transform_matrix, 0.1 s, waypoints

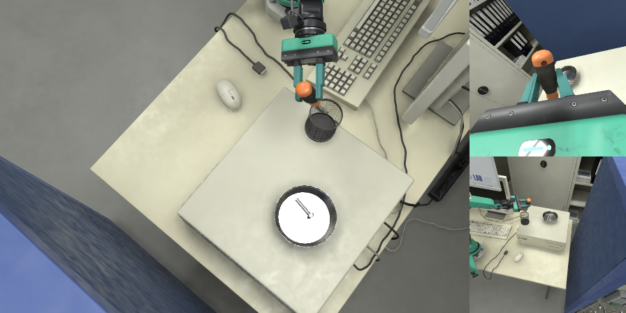R 510 -69 403, 97 -13 -19, -20 -90 -40, 32. Camera 903 -245 1289, -30 1 -96, 10 99 -2
matrix: 0.120 -0.199 0.973 0.510 -0.425 -0.896 -0.131 -0.069 0.897 -0.398 -0.192 0.403; gripper: 0.032

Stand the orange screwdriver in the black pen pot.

matrix: 0.121 -0.204 0.971 0.511 -0.428 -0.894 -0.134 -0.060 0.896 -0.400 -0.195 0.380; gripper: 0.000
